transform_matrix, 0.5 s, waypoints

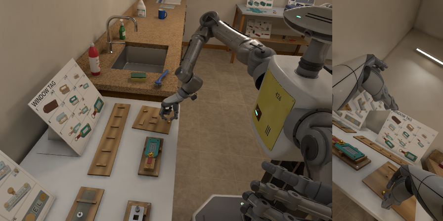R 454 -278 26, 0 17 -98, 100 5 1, 4, tips 17 36 122, 18 66 123, 7 47 80, -11 44 71. L 341 426 492, 80 -60 3, -55 -75 -37, 104, tips 9 10 133, 25 -112 135, 7 -113 135, -11 -113 131. Base. Camera 508 642 765, -3 -80 -59, -100 -1 6
right matrix: -0.050 0.999 0.000 0.454 0.984 0.049 0.173 -0.278 0.173 0.008 -0.985 0.026; gripper: 0.004; thumb: 0.017 0.036 0.122; index: 0.018 0.066 0.123; middle: 0.007 0.047 0.080; ring: -0.011 0.044 0.071
left matrix: -0.246 -0.547 0.800 0.341 -0.276 -0.752 -0.599 0.426 0.929 -0.368 0.034 0.492; gripper: 0.104; thumb: 0.009 0.010 0.133; index: 0.025 -0.112 0.135; middle: 0.007 -0.113 0.135; ring: -0.011 -0.113 0.131
base: 0.000 0.000 0.000

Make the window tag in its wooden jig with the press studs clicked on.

right matrix: -0.050 0.999 -0.001 0.454 0.984 0.049 0.173 -0.278 0.173 0.007 -0.985 0.018; thumb: 0.018 0.036 0.122; middle: 0.006 0.047 0.080; ring: -0.011 0.043 0.071
left matrix: -0.247 -0.547 0.800 0.341 -0.276 -0.752 -0.599 0.426 0.929 -0.368 0.035 0.492
